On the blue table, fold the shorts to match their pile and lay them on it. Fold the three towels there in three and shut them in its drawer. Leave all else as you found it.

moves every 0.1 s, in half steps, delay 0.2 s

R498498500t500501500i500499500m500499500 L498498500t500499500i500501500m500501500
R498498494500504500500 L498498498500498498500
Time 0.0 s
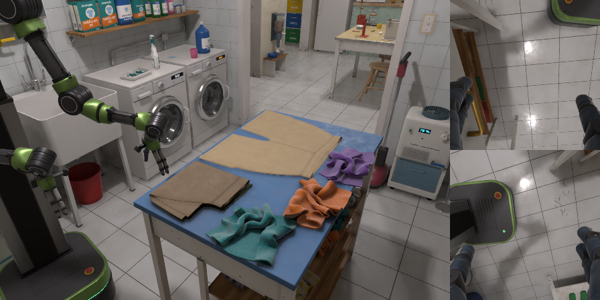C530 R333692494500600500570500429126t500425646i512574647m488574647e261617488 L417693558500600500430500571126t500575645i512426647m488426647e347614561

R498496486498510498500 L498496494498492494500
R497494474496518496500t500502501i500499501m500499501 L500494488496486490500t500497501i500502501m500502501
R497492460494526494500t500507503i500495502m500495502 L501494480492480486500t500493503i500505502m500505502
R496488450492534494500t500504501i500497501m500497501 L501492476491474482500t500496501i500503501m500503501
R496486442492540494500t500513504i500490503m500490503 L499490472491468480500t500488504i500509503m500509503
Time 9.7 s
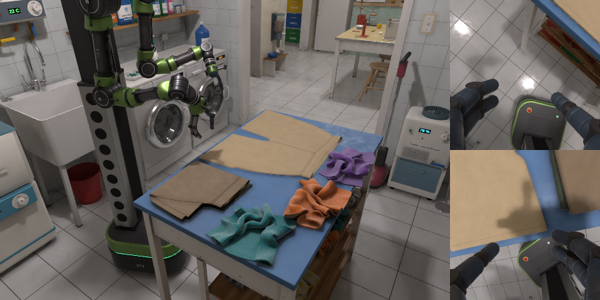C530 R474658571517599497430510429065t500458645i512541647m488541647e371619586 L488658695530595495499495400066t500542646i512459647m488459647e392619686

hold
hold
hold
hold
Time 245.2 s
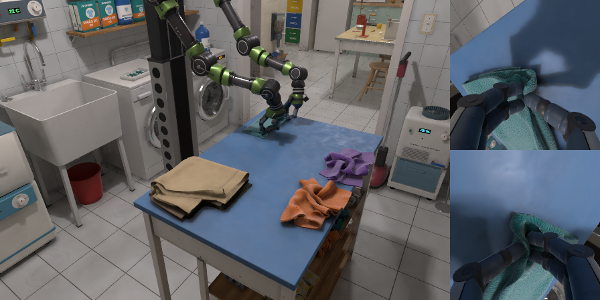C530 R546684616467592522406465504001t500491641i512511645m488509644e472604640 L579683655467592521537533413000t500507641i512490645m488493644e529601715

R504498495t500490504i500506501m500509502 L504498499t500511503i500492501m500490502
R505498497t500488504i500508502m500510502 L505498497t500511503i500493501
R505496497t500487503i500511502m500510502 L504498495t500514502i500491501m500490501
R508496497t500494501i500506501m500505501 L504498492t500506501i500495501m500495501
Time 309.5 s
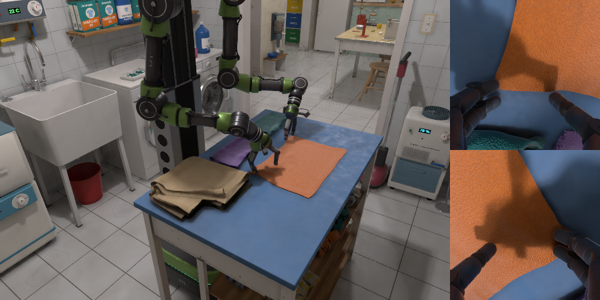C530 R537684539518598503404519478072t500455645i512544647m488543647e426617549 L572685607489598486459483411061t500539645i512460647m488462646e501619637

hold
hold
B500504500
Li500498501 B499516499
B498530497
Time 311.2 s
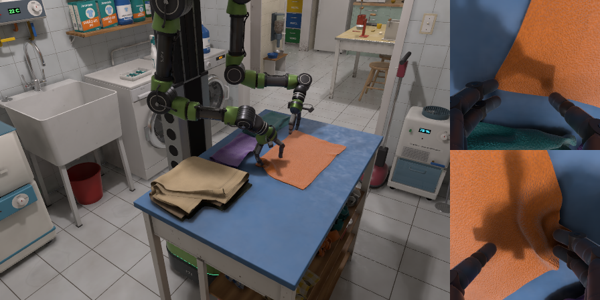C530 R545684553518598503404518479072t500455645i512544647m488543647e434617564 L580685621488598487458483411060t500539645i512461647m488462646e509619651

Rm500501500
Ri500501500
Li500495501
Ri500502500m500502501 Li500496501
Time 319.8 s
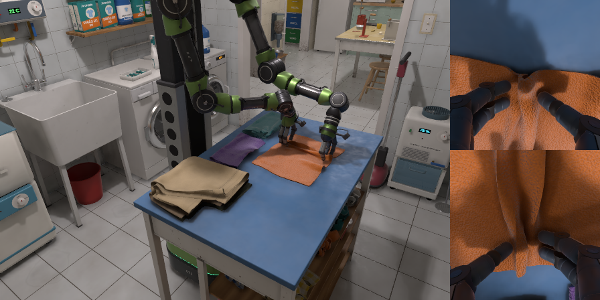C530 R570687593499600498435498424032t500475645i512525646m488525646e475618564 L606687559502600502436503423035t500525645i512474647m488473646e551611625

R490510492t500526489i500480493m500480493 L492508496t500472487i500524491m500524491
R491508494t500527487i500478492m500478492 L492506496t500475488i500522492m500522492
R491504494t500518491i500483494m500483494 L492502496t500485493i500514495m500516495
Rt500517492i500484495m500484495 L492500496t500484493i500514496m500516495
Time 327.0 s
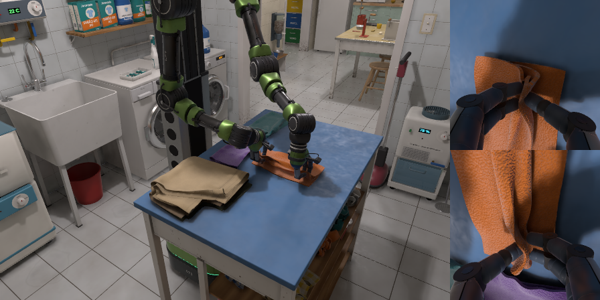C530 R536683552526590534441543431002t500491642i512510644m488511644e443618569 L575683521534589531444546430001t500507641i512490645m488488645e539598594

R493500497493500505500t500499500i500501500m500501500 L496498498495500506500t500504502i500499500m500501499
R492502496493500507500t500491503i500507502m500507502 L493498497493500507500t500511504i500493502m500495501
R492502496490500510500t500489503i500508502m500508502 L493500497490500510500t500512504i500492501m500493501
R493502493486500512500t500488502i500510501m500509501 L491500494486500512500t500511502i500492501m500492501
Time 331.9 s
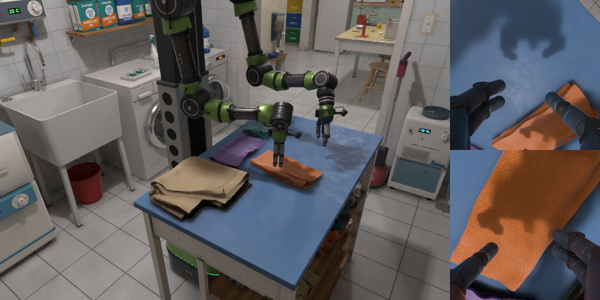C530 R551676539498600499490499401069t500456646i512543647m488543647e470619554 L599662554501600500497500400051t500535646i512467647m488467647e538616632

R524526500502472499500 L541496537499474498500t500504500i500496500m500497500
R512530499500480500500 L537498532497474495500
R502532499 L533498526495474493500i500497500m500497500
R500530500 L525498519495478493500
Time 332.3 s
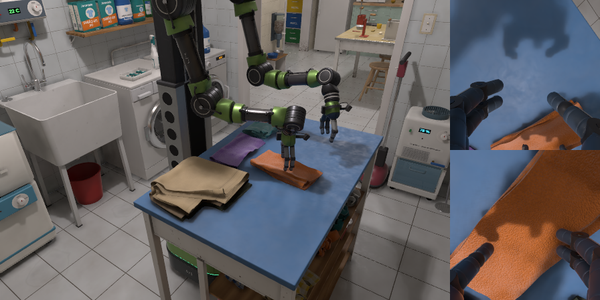C530 R559680539498600499508499400080t500451646i512548647m488548647e480616551 L607662561501600500511500401057t500538646i512464647m488464647e539616634

R496524501 L519498513497482495500t500501500
R497516500 L512498506498488497500
hold
L503500500500498497500
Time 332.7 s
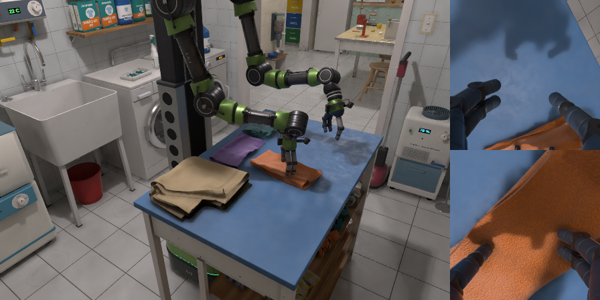C530 R559685539498600499513499401082t500450646i512549647m488549647e482616551 L612661564504600497524497403061t500540646i512461646m488461647e538617636

L500500500
hold
Rt500501500
Rm500501500
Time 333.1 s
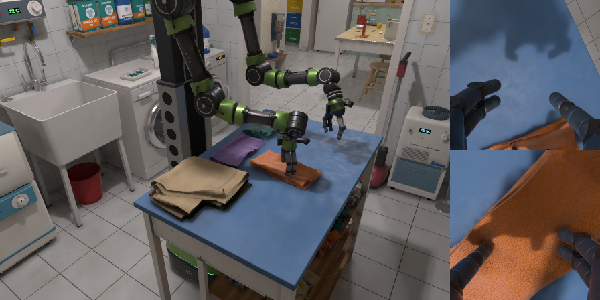C530 R559685538498600498512499401082t500449645i512549647m488549646e482616550 L613661565505600497526496404061t500540646i512461646m488461647e538617636

hold
Ri500500499 L499498498
L498498497
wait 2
Ri500500501
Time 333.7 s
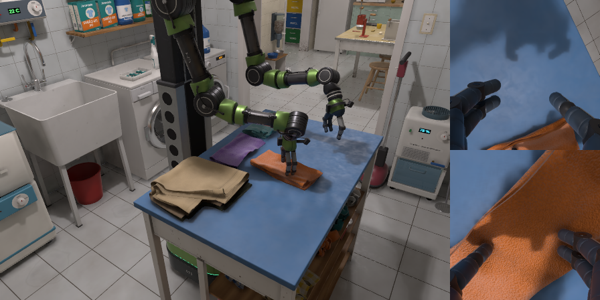C530 R559685538498600499512499401082t500450645i512549646m488549646e482616550 L612661564505600497526496404061t500540646i512461646m488461647e538617636

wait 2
R497508502500506500500i500500501m500501501
R497508502500510500500t500502501
R497506502500518500500
R497506502500524500500i500500501
R496506501500532500500
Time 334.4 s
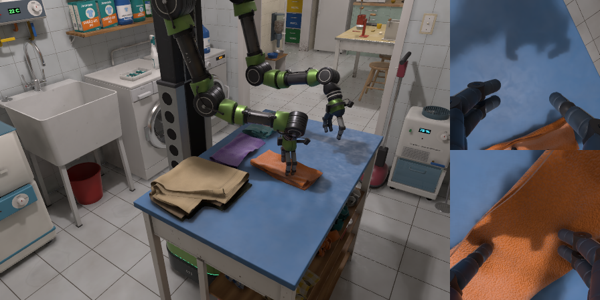C530 R560685539498600499510499401082t500450645i512549646m488549647e482616551 L612661564505600497526496404061t500540646i512461646m488461647e538617636

R497506502500536500500
R497506502500538500500t500499500m500499500
R497506502500538500500
R496506505500540500500
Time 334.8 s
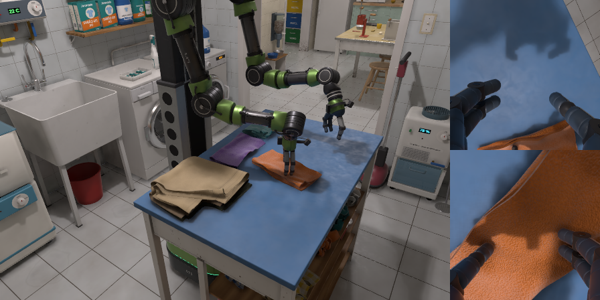C530 R560685539498600499496499400081t500451646i512549647m488550647e480616551 L612661564505600497526496404061t500540646i512461646m488461647e538617636

R496506505500540500500i500499500m500498500
R496506505500540500500
R495506506500538500500
R494506509499538498500
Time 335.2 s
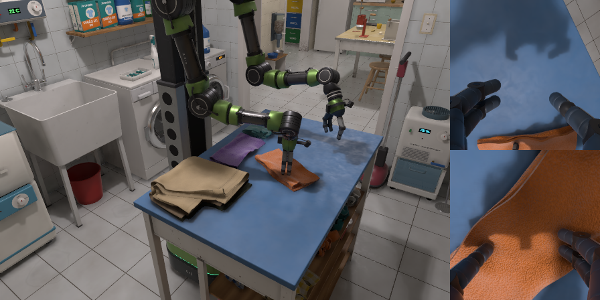C530 R560685539498600499475498403082t500451646i512549647m488550647e476617552 L612661564505600497526496404061t500540646i512461646m488461647e538617636

R492506510499538498500t500499500m500498500
R491506511499540498500
R489506512500540500500
R487506516500540500500i500501500
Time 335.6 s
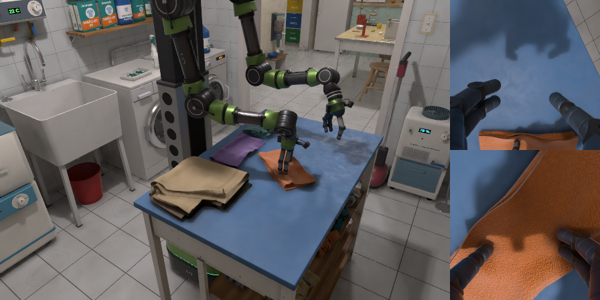C530 R560685540498600499453498412081t500451646i512548647m488549647e471618555 L612661564505600497526496404061t500540646i512461646m488461647e538617636

R485506518500538500500t500498500m500498500
R484506519500538500500
R482506520500538500500
R482506520500538500500
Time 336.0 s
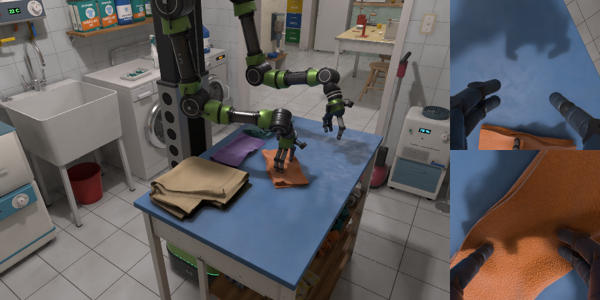C530 R559685542498600499438498422081t500451646i512549647m488549647e467619556 L612661564505600497526496404061t500540646i512461646m488461647e538617636

R481506521500538500500
R481506521500538500500t500498500
R478506521500538500500i500501500
R475506523500538500500
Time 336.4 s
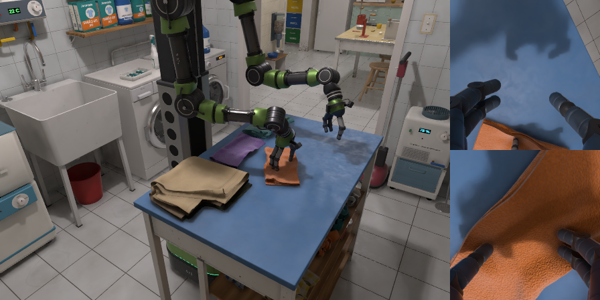C530 R556685545498600499421498439081t500450646i512549647m488549647e460620559 L612661564505600497526496404061t500540646i512461646m488461647e538617636

R471506525500538500500i500501499m500499500
R468506527500538500500
R468506527500538500500
R468506527500534500500t500501500i500502500
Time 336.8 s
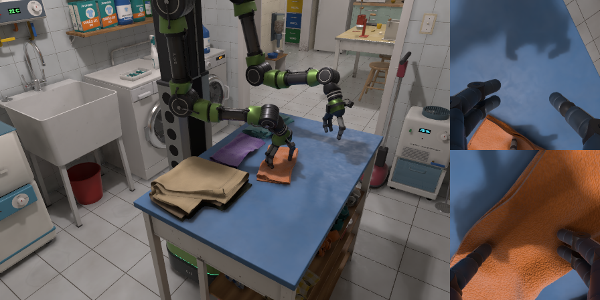C530 R554685548499600499411498454083t500448645i512548646m488548646e455620560 L612661564505600497526496404061t500540646i512461646m488461647e538617636

R470506526500530500500
R473506521500524500500t500502500
R479506515500520500500t500502500i500502501
R485504510t500503500m500501500
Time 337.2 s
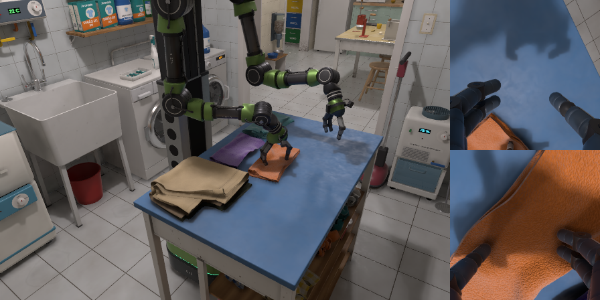C530 R549685552499600499403499474083t500448645i512548646m488548646e447619561 L612661564505600497526496404061t500540646i512461646m488461647e538617636

hold
Ri500502500
Rt500503500
Rt500503501i500502500
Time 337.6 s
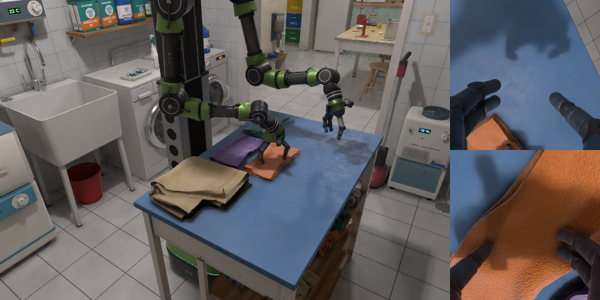C530 R547685553499600499402499480082t500449645i512549647m488549646e445619561 L612661564505600497526496404061t500540646i512461646m488461647e538617636

hold
R494498502t500503501m500500501 L497500500501498502500
R494482502501502502500 L498502494502496503500
R494466502501504502500t500503500i500498500m500497500 L498504487503494505500t500501500i500499500m500499500
R497450502t500505500i500495500m500494500 L497508482505492507500
R502444499500506500500t500510499i500490500m500490500 L497510478505490507500
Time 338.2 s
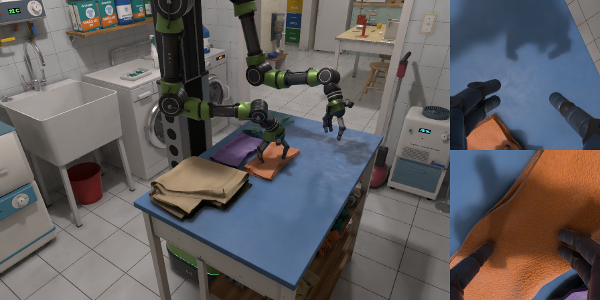C530 R547684554499600499402498481080t500452646i512549647m488549647e445619561 L612662564504600498528497404061t500540646i512461646m488461647e538617636

R507448493500510500500t500499500i500499500m500501500 L495510476502490503500
R516458484500512500500t500497500i500501500m500502500 L496510473501492502500i500499500m500499500
R525464473500512500500 L496510473500494500500
R536470460500512500500t500499500i500499500m500499500 L496510473498494501500
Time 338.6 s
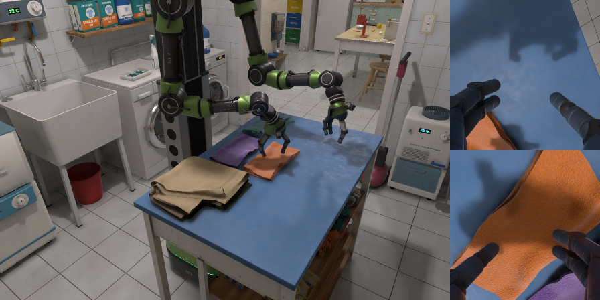C530 R548675553499600499401498486072t500455646i512544647m488544647e445619561 L612664559501600501533500406063t500541646i512461646m488460647e540616632

R548472447500512500500i500499500m500499500 L496508473500492500500
R557478435498514501500t500502500i500498500 L496508473500492500500t500501500
R568480423497514500500t500507500i500495500m500495500 L497508475499492498500
R578482413499514498500t500502500i500498500m500498500 L497508478499494498500
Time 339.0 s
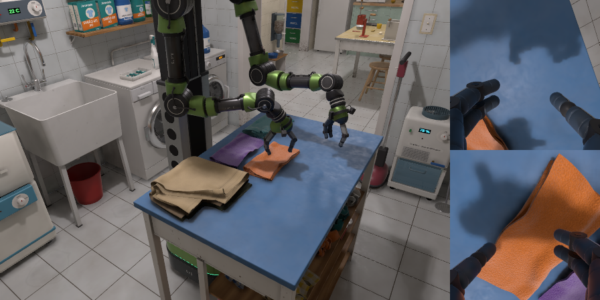C530 R554671546498600500400498492073t500454646i512544647m488544647e451620561 L612665555500600501536500407063t500541646i512460646m488460647e541615630

R586484403499512498500t500508499i500493499m500493499 L495506479500494500500
R589488398500512500500t500499500i500499500m500499500 L496504481500494500500i500499500m500499500
R589492398500510500500i500501500m500501500 L496502483500494500500
R579494410499510498500t500497500m500502500 L498502487
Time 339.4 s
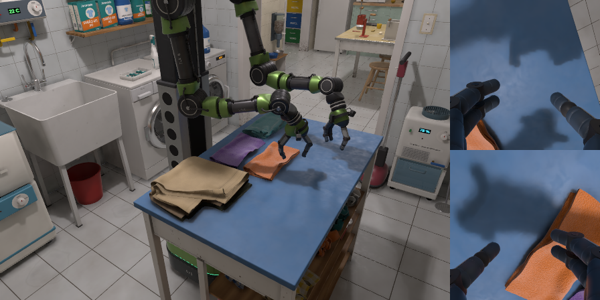C530 R569668530498600500400498500061t500461645i512539646m488539646e470619556 L611667551500600501540500408064t500541645i512460646m488460647e542614628

R563494426t500499500m500501500 L496500491500496500500
R541496451497504500500 L497500495
R523496474
R508498490
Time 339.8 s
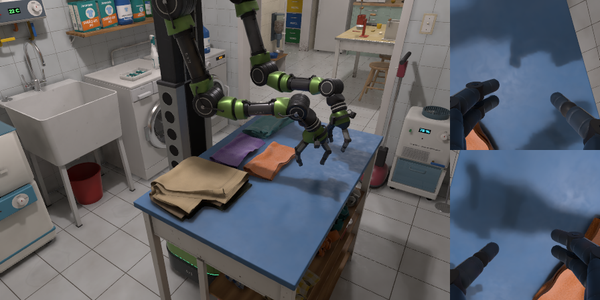C530 R580667517498600500400498504066t500458645i512541646m488541646e481616550 L611667549501600501542500409065t500541645i512460646m488459647e543614627

hold
hold
hold
B497502500
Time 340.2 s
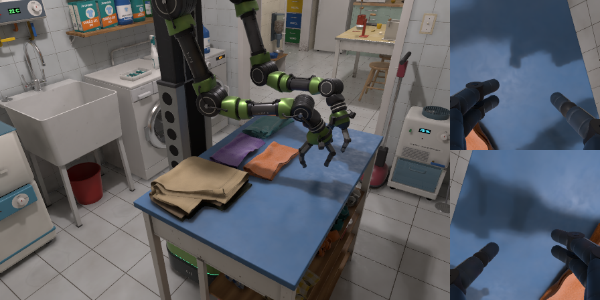C530 R582667515498600499400498505066t500458645i512541646m488541646e485615548 L611667549501600501543500410065t500541645i512460646m488459647e543614627

B489506500
B478513500
B466519501
B456525501
B448528501
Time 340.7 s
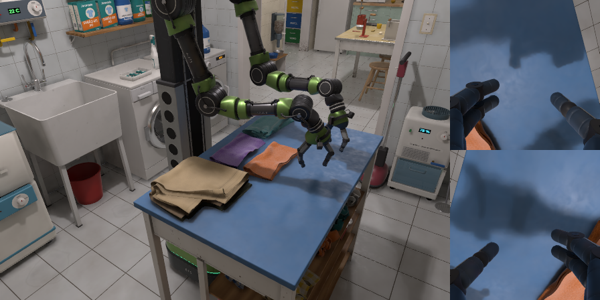C530 R580668518498600500400498505066t500458645i512541646m488541646e482615553 L610668552500600501543501410065t500541645i512460646m488459647e540614631

B444531501
B443532501
B445531500
B450528500
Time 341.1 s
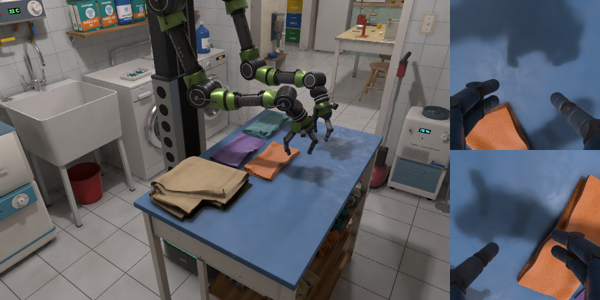C530 R568667544498600499400498504066t500458645i512541646m488541646e470615580 L597667578501600501543500410065t500541645i512460646m488459647e527614659

B458524501
B467518501
B478512500
B489506500
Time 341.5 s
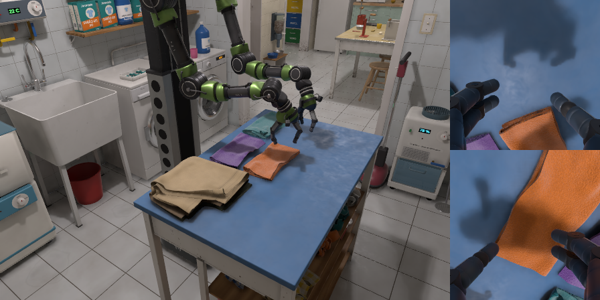C530 R559667563498600499400498504066t500458645i512541646m488541646e463615595 L589667597501600500543500410065t500541645i512460646m488459647e520614674

L500500493500500500500 B493507500
B488514500
B478525500
B469535500
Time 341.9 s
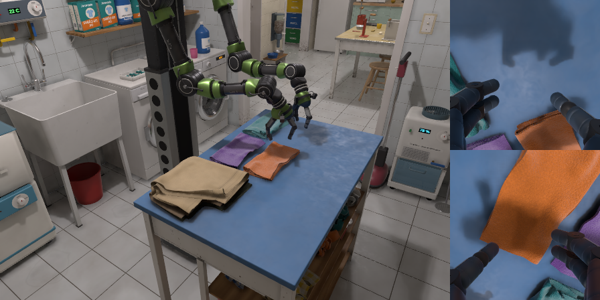C530 R556667569498600499400498504066t500458645i512541646m488541646e460614602 L585667604501600501543500410065t500541645i512460646m488459647e517614681

B463543500
B459547500
B459548500
B461544500
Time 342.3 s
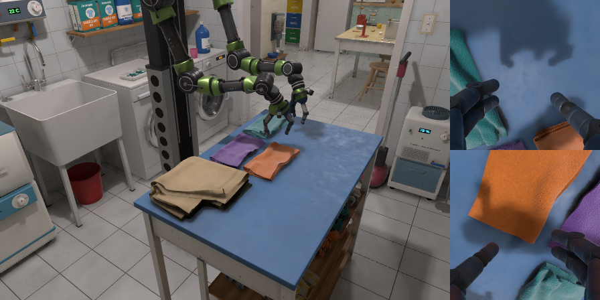C530 R554667590498600499400498504066t500458645i512541646m488541646e456615627 L583667624501600500543500410065t500541645i512460646m488459647e514614706

B467538499
B474530500
B484520500
B493508500
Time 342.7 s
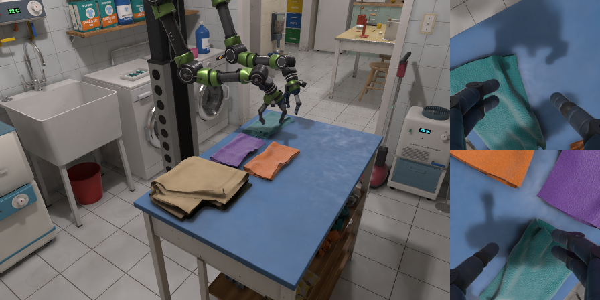C530 R552667612498600499400498504066t500458645i512541646m488541646e455614644 L581667646500600500543500410065t500541645i512460646m488459647e512614722

hold
hold
hold
hold
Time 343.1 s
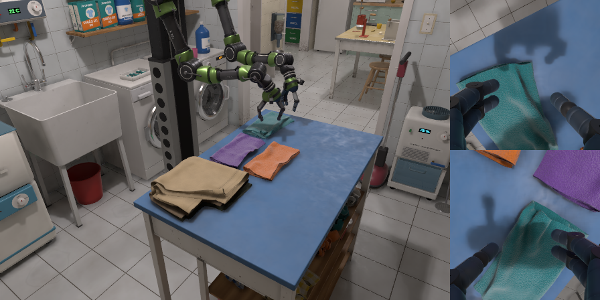C530 R551667618498600499400498504066t500458645i512541646m488541646e454614651 L580667652500600500543500410065t500541645i512460646m488459647e512614729

hold
hold
hold
hold
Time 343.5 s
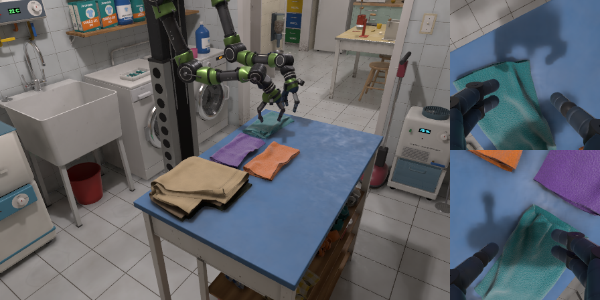C530 R551667617498600499400498504066t500458645i512541646m488541646e454615651 L580667651501600500543500410065t500541645i512460646m488459647e511614729

hold
hold
hold
hold
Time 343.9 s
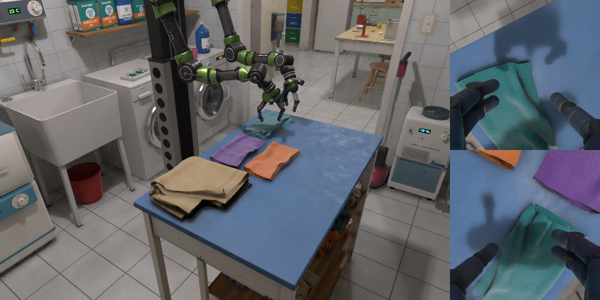C530 R551667617498600499400498504066t500458645i512541646m488541646e454615651 L580667652500600500543500410065t500541645i512460646m488459647e512614729

R494500509 L495504503
R490506514 L494510502
R485512520 L491520501
R480518527500502500500 L488526501
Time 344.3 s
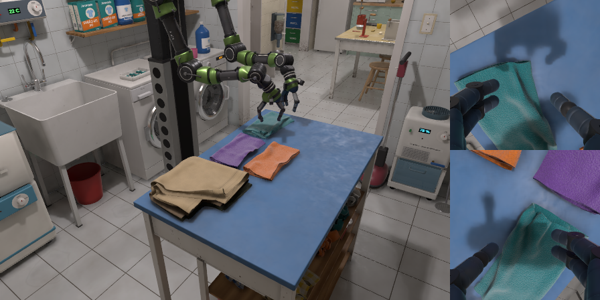C530 R551667618498600499400498504066t500458645i512541646m488541646e454615651 L580667652501600500543500410065t500541645i512460646m488459647e511614729

R480522531 L488532501503500500500
R480526531 L488534501
R484530526500502500500 L491534501
R487534519 L493536500501500502500
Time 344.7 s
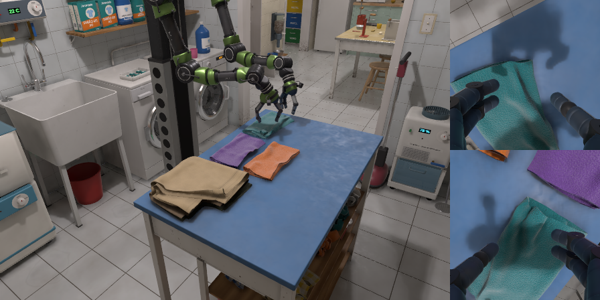C530 R548670621498600499400498505066t500458645i512541646m488541646e450616653 L579671652500600501543500410065t500541645i512460646m488459647e511614730

R492536513500502500500 L496538501
R495540506 L499538498
R500542500 L502536499
R507542495 L505532497
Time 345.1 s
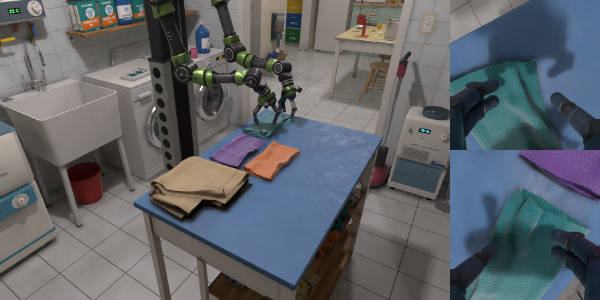C530 R546675625498600499400498506066t500458645i512541646m488541646e448617654 L578677652499600502543502410065t500541645i512460646m488459647e511614729

R511532492 L507522495
R516518489 L511510492
R525506483 L514502488
R530500477 L517500486
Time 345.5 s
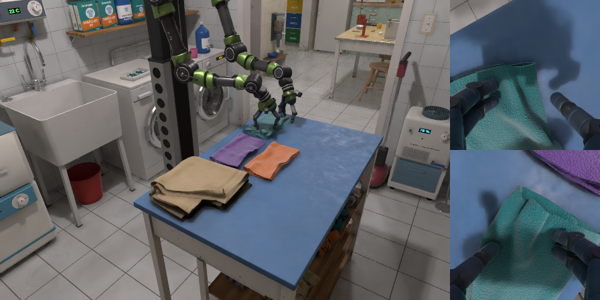C530 R547683624498600499400498506066t500458645i512541646m488541646e450616653 L579683651499600502543502410065t500541645i512459646m488459647e513613727

R535500473 L519500485
R538498471 L522498482
R538500471 L522498482
R538500471 L523496481
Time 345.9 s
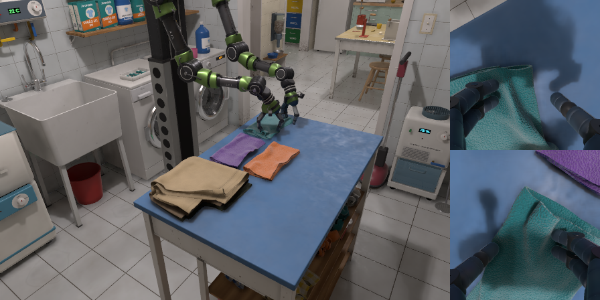C530 R552683621498600499400498506066t500458645i512541646m488541646e455614651 L581684649499600502543502410065t500541645i512459646m488459647e515612725

R541500471 L523498481
R543500470 L523498481
R543500470 L521500481
R539500472 L521500481
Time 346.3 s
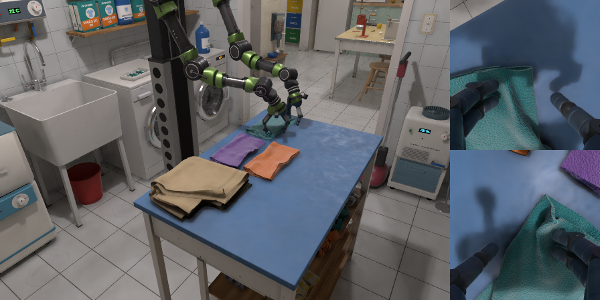C530 R560684615498600499400498506066t500458645i512541646m488541647e465610647 L586684645499600502543502410065t500541645i512459646m488459647e520608720

R531498478 L516500484
R521496485 L512498489
R509488491 L505488497
R503476498 L500478500
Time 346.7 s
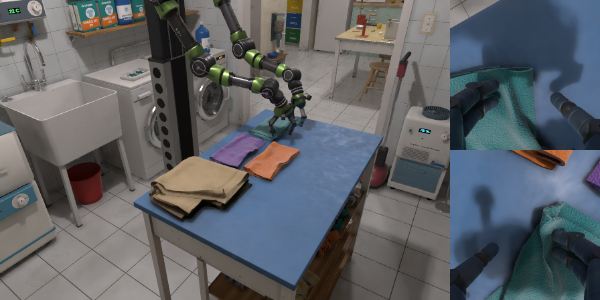C530 R566684611498600499400498506066t500458645i512541646m488541647e471606644 L589684642499600502543502410065t500541645i512459646m488459647e523606717

R497466502 L498466501
R495462503 L497462502
R493464505 L497462500
R495470503 L497470502
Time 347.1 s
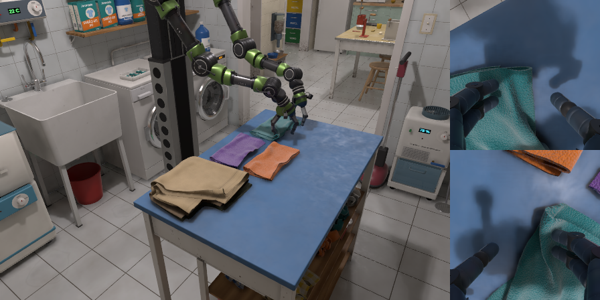C530 R567681610498600499400498506066t500458645i512541646m488541647e472605643 L590682642499600502543502410065t500541645i512459646m488459647e523605717

R497480502 L497480502
R497490502 L497490502
hold
hold
